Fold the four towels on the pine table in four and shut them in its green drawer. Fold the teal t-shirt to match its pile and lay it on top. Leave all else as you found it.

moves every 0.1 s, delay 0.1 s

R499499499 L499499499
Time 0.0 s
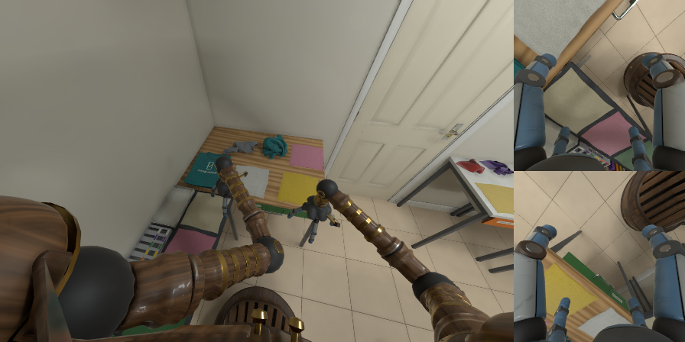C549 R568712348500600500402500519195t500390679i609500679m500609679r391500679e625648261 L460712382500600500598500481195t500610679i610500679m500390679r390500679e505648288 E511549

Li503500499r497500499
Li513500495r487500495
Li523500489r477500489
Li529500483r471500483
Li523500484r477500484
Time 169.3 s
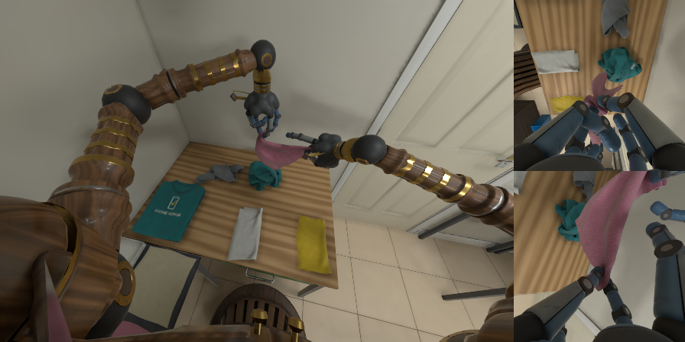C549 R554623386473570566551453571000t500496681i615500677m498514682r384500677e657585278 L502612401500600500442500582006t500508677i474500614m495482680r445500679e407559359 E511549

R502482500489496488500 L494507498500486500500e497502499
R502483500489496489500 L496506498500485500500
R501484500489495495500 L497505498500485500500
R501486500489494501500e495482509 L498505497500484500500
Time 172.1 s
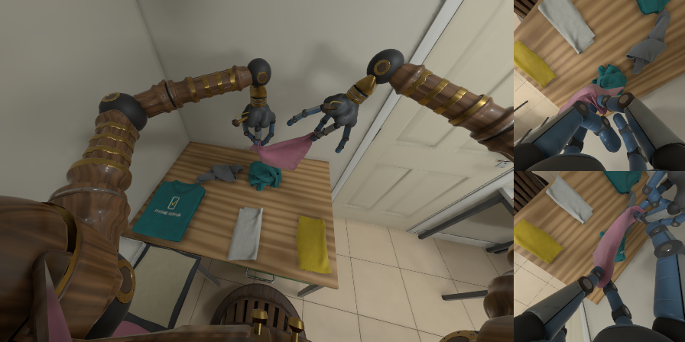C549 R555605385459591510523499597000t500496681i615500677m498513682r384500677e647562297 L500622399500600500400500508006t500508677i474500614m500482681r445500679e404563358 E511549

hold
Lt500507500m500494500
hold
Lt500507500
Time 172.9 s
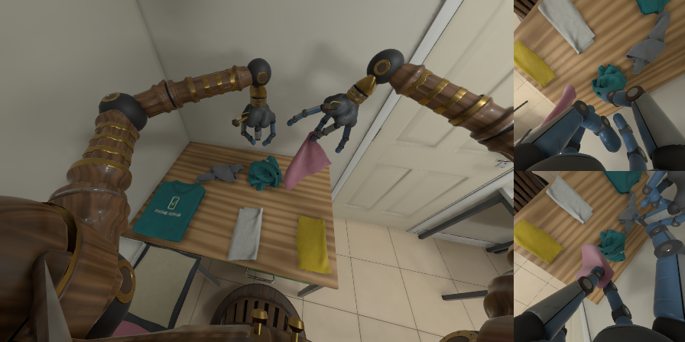C549 R555605385459591510523499597000t500496681i615500677m498513682r384500677e647562297 L499622399500600500400500508031t500522677i474500614m500472680r445500679e404563357 E511549

Lt500510500m500494500
Lt500511501m500494499
Lt500514502m500494499
Lt500511502m500494499
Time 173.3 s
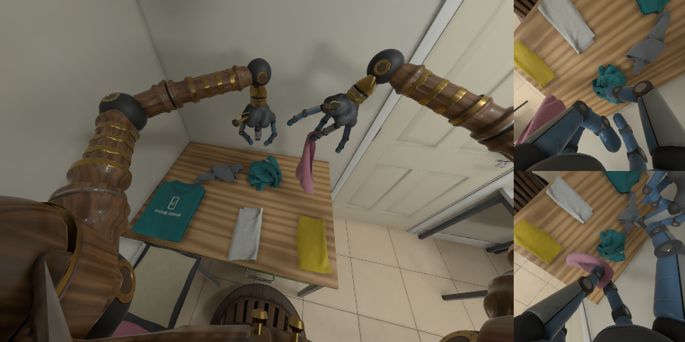C549 R555605385459591510523499597000t500496681i615500677m498513682r384500677e647562297 L499622399500600500400500508050t500535678i474500614m500466679r445500679e404563358 E511549

Lm500494499
Lm500494500
hold
Lt500498500i504500513m500501500r486500503
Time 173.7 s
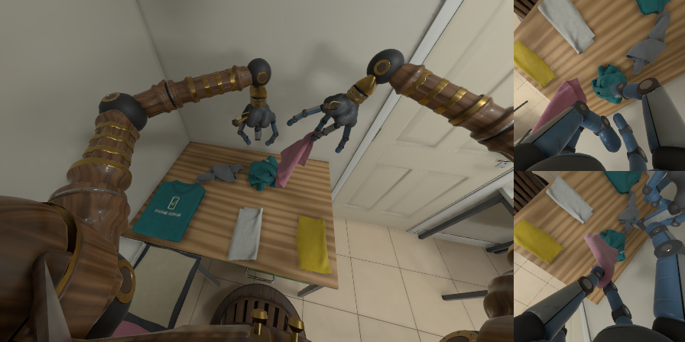C549 R555605385459591510523499597000t500496681i615500677m498513682r384500677e647562297 L500622399500600500400500508064t500542679i474500614m500459679r445500679e404563358 E511549

L497498498501498498500t500494500i554500564m500505500r413500482
L495497497503495496500i634500564r411500478
L491495495504492493500t500495500i665500523m500505500
L488493494505490489500t500497499i627500484m500504499r478500485
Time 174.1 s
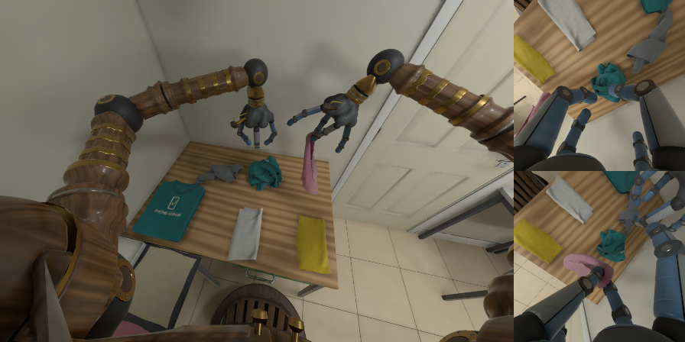C549 R555605385459591510523499597000t500496681i615500677m498513682r384500677e647562297 L498621398506600503400506501053t500536679i584500686m500464679r360500663e398565355 E511549

L486493494505488487500t500499500m500501500r494500495
L486494493505488487500i516500489
L488495493506488488500i505500496m500500501
R500499499 L491497493505488488500i502500498e473518482
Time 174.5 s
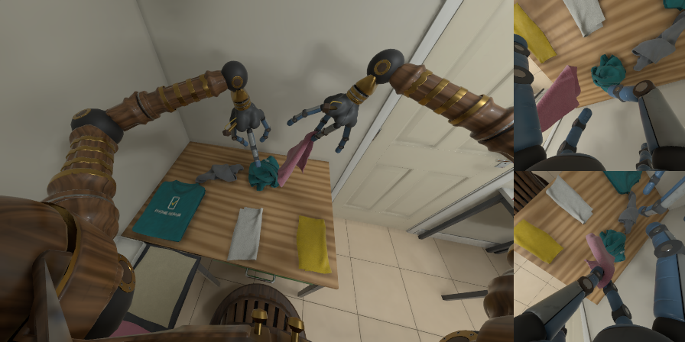C549 R555605385459591510523499597000t500496681i615500677m498513682r384500677e647562297 L493619396523596515404525484051t500535679i645500659m500465679r354500657e382572347 E511549

R500499500 L495499493502488488500e478518484
R500498501 L498502493499488488500
R499498501 L500504493497488487500
R499498501 L502506493497487487500
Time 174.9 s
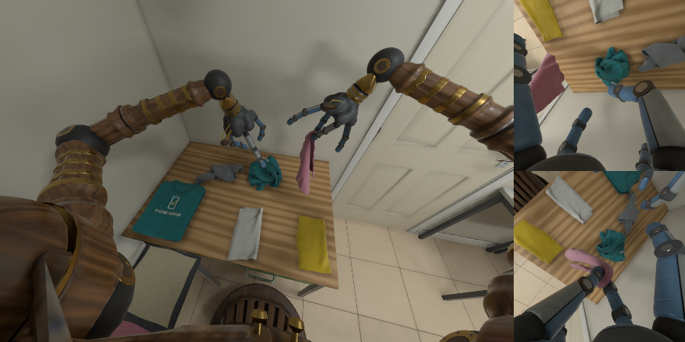C549 R555604386459591510523499597000t500496681i615500677m498513682r384500677e647561298 L492619394537591520415542467050t500535679i646500658m500465679r354500657e373581340 E511549

R499498501 L503508492497487488500
R499497501 L503508492497488488500
R499497501 L503508492497488488500
R499498502 L503508493497487488500
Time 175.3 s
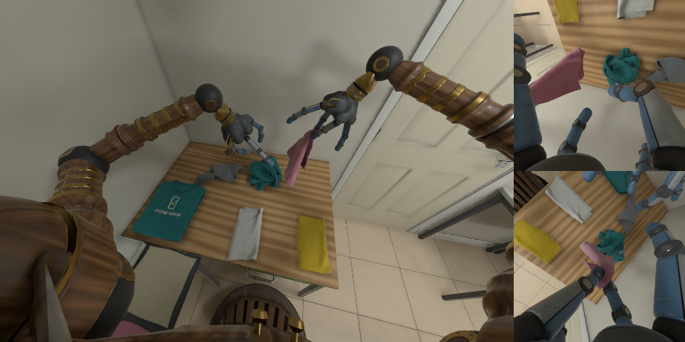C549 R555603387459591510523499597000t500496681i615500677m498513682r384500677e646561299 L494622391548584525433554449050t500535679i646500657m500465679r354500657e369595333 E511549

R499498502 L504508493497487488500e494530482
R500498501 L504508492498487488500
R500498501 L503507492498487488500
R499498501 L503507491497488488500
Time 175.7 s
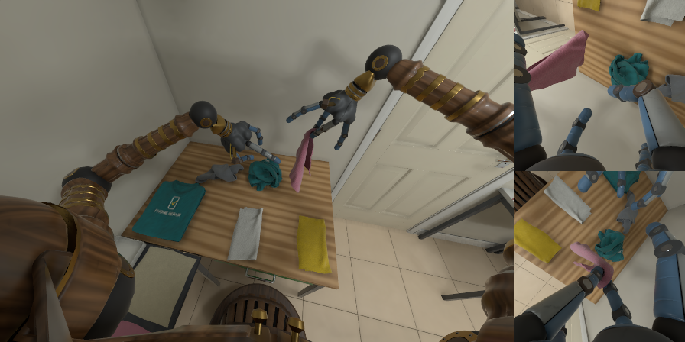C549 R555603388459591510523500597000t500496681i615500677m498513682r384500677e645561299 L496626389557575532455562435050t500535679i646500657m500465679r354500657e367609324 E511549

R499498501 L504508492497488488500
R499498502 L504508492497487488500
R499498502 L504508492498487487500
R499497501 L504508492498487488500
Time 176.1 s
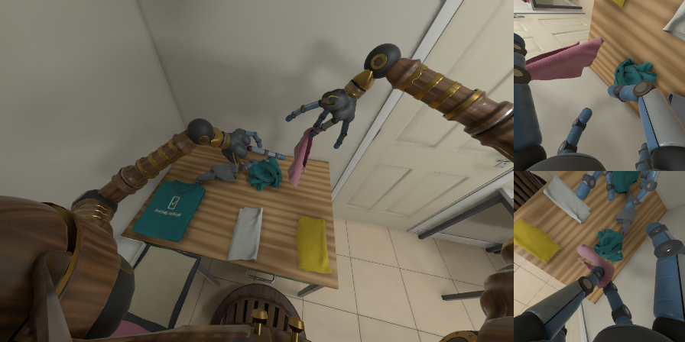C549 R554603390459591510523500597000t500496681i615500677m498513682r384500677e644561301 L498629386564566540481564426050t500535679i646500657m500465679r354500657e369626313 E511549

R499497501 L504508492497488488500e512536473
R500498501 L506509492497488487500e515537471
R500498501 L507511492496490486500
R499498501 L508513492495493485500
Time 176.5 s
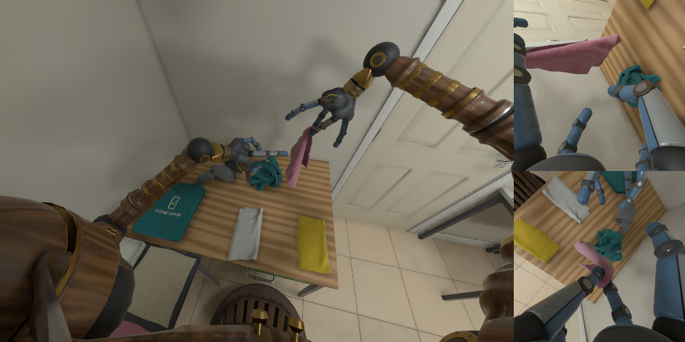C549 R554602391459591510523500597000t500496681i615500677m498513682r384500677e644560302 L501633384568555549507561421050t500535679i646500657m500465679r354500657e375643299 E511549

R498498501 L509514492495495484500
R498498500 L509515492495496484500
R499497500 L510515492495496484500
R499497500 L510515492494496484500
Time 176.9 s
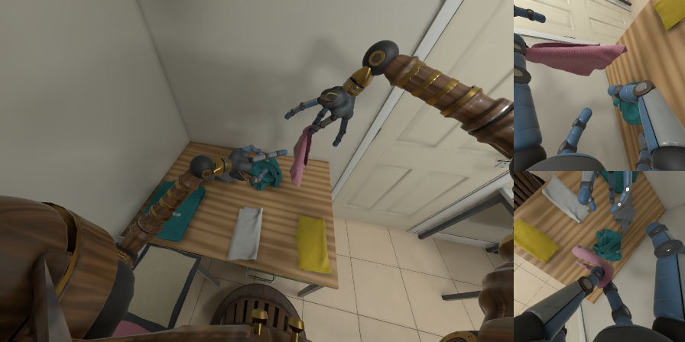C549 R553601392459591510523499597000t500496681i615500677m498513682r384500677e643560302 L505639381576541550527550418050t500535679i646500657m500465679r354500657e384658281 E511549

R498498500 L510516492494496484500
R498498501 L510516492494495484500e515515466
R499498501 L511515492495495484500e506507473
R499497500 L510514492495496484500e496500481
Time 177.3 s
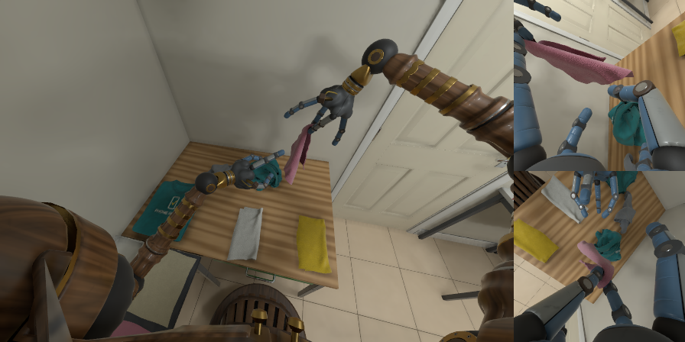C549 R553601393459591510523499597000t500496681i615500677m498513682r384500677e642560303 L510646378581526553543534417050t500535679i646500657m500465679r354500657e390664266 E511549

R498497500 L509516492494496484500e491497487
R498498501 L510516492494495483500e490496491
R498498501 L510516492495495483500e492497493
L510516491495496484500e495498496
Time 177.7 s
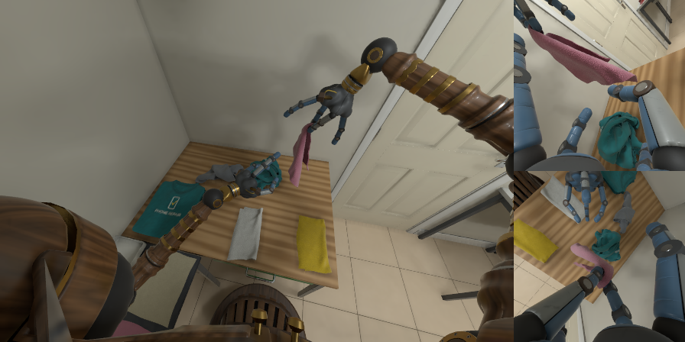C549 R552600394459591510523500597000t500496681i615500677m498513682r384500677e642559304 L515652375582510557556514418050t500535679i646500657m500465679r354500657e386663260 E511549

R499498500 L509513492495497487500e498499498
R499498500 L507509494497498490500e502501499
L504505496498498494500e502501500
Le501501502
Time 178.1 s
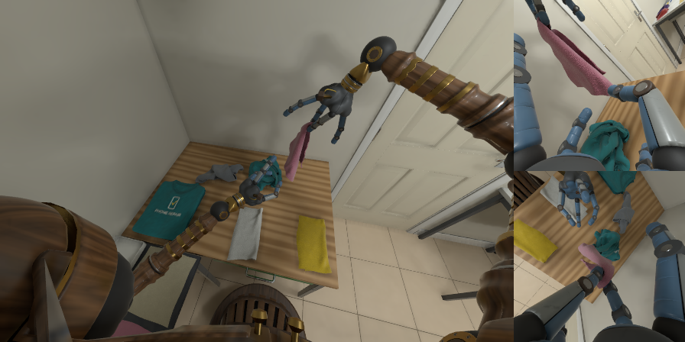C549 R552600394459591510523499597000t500496681i615500677m498513682r384500677e641559305 L518657373580500560560500420050t500535679i646500657m500465679r354500657e386663258 E511549

Le501500502
Le501500502
Le501500503
Le500500503
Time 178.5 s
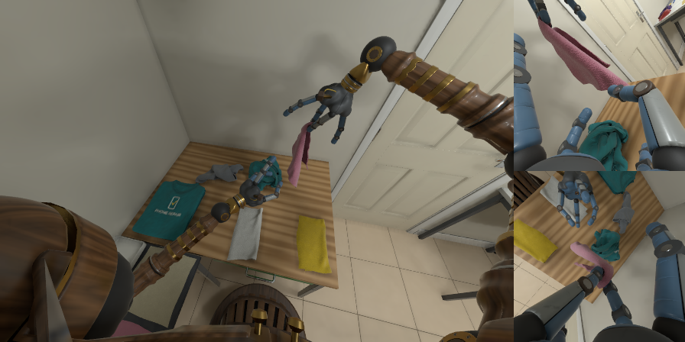C549 R552600394459591510523499597000t500496681i615500677m498513682r384500677e641559305 L518657373580500560560500420050t500535679i646500657m500465679r354500657e386663258 E511549

Le501500503
Le501500502
Le501501502
hold
